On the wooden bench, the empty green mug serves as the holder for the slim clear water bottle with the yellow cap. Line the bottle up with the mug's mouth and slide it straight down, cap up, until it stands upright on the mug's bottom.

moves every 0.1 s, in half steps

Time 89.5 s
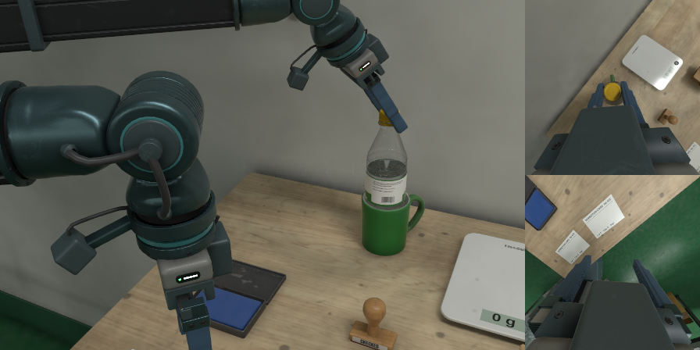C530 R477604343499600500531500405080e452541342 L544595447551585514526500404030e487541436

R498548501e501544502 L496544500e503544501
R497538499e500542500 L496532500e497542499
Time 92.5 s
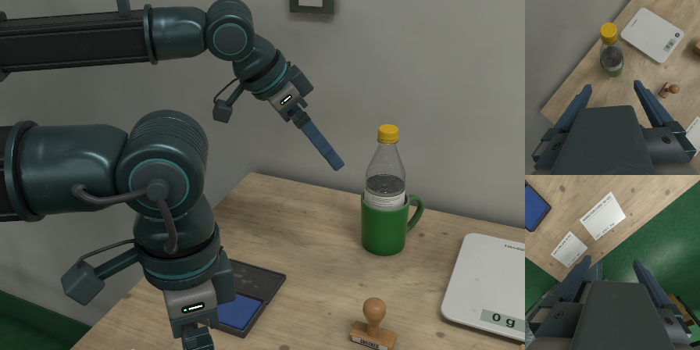C530 R477612343499600500531500405080e452549342 L517602440552584514526500403080e460549430

hold
L497496499
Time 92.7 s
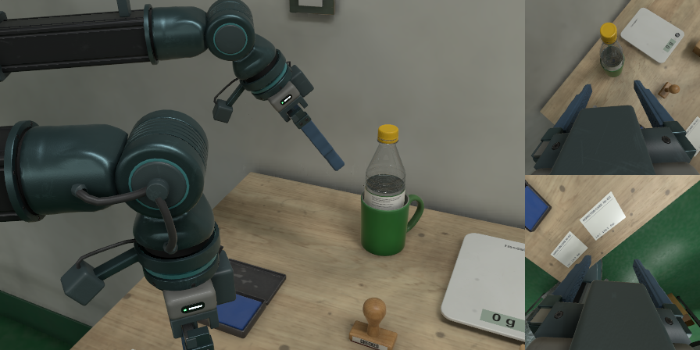C530 R477612343499600500531500405080e452549342 L517602440552584514526500403080e460549430

L497496499500500500500
hold
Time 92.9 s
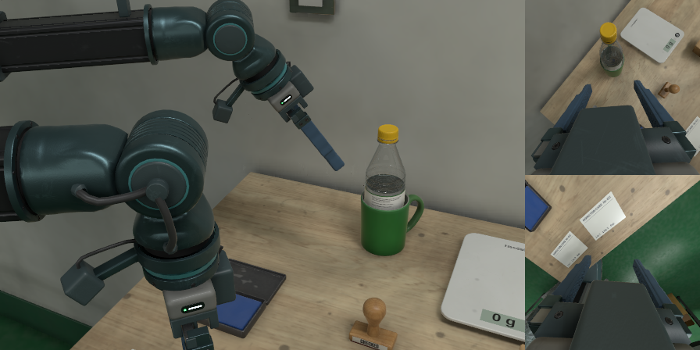C530 R477612343499600500531500405080e452549342 L517602440552584514526500403080e460549430

hold
hold
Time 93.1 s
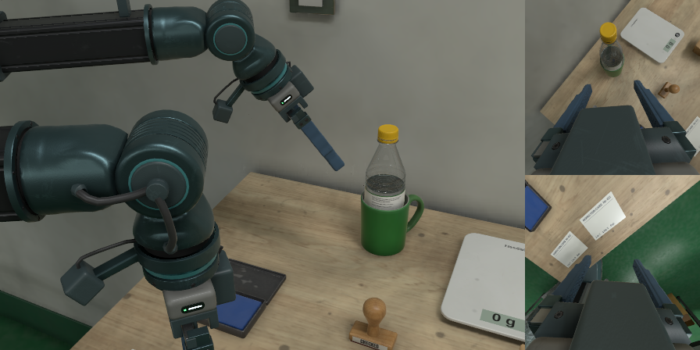C530 R477612343499600500531500405080e452549342 L517602440552584514526500403080e460549430

done
